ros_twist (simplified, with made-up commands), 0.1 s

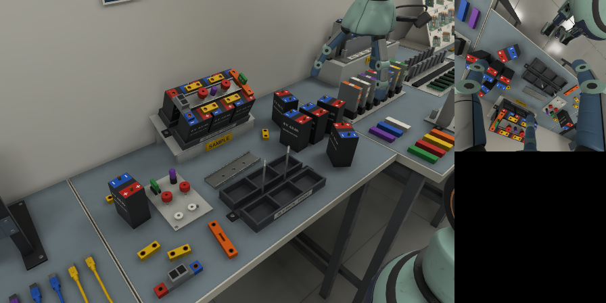R 295 -183 293, 0 0 -100, 0 100 0, 142, tips 0 -82 147, 71 41 147, -71 41 147. Base. Camera 40 444 584, 56 -55 -62, -71 -71 -1

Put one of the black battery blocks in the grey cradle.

twist: {linear: {x: 0.000, y: 0.000, z: 0.000}, angular: {x: 0.00, y: 0.00, z: 0.00}}
gripper: {position: 0.142}
thumb: {thumb_x: 0.000, thumb_y: 0.000, thumb_z: 0.000}
index: {index_x: 0.000, index_y: 0.000, index_z: 0.000}
middle: {middle_x: 0.000, middle_y: 0.000, middle_z: 0.000}
cmd_vel: {linear: {x: 0.107, y: -0.002}, angular: {z: -0.16}}
